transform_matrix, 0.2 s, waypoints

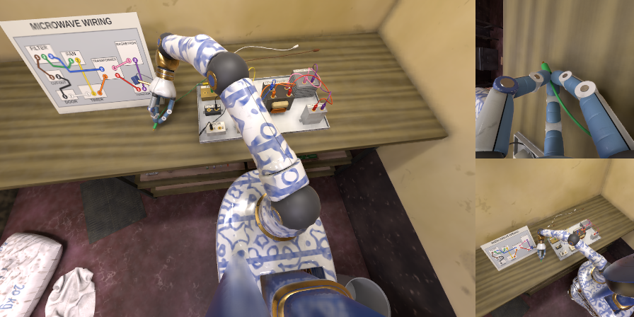R 458 393 879, -59 39 -71, 61 -36 -71, 1, tips 0 -15 146, 6 0 149, -5 0 149. Base. Head -7 66. Camera 0 144 1455, 41 -5 -91, -12 -99 0
matrix: 0.530 0.607 -0.592 0.458 0.848 -0.364 0.386 0.393 0.019 -0.706 -0.708 0.879; gripper: 0.001; thumb: 0.000 -0.015 0.146; index: 0.006 0.000 0.149; middle: -0.005 0.000 0.149
base: 0.000 0.000 0.000
head: -0.120 1.150

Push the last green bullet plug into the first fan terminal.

matrix: 0.465 0.705 -0.535 0.461 0.879 -0.294 0.376 0.382 0.108 -0.645 -0.756 0.921; gripper: 0.002; thumb: 0.000 -0.010 0.144; index: -0.008 -0.005 0.142; middle: 0.008 -0.005 0.142
